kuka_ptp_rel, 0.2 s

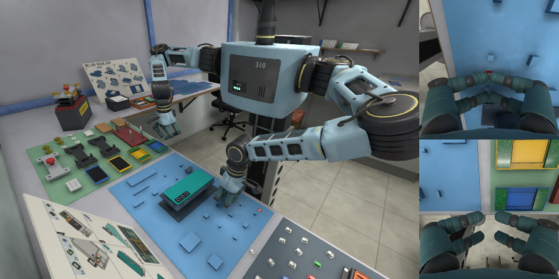R joints 103 83 -123 140 -105 76 -33, 309 -272 71, 0 1 -100, 0 -100 -1, 15, tips 19 -16 109, 19 16 109, -19 16 109, -19 -15 109. L joints 90 40 -122 122 -109 55 92, 344 98 -5, 1 -13 -99, 100 9 0, 0, tips 18 8 109, 19 -8 108, -19 -6 109, -19 7 109. Torso joints 710. Base. Camera 725 354 506, -64 -57 -52, -67 74 0

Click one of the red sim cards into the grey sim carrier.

L: PTP_REL {A1 0.48, A2 0.33, A3 0.21, A4 0.43, A5 0.49, A6 0.33, A7 -0.20}
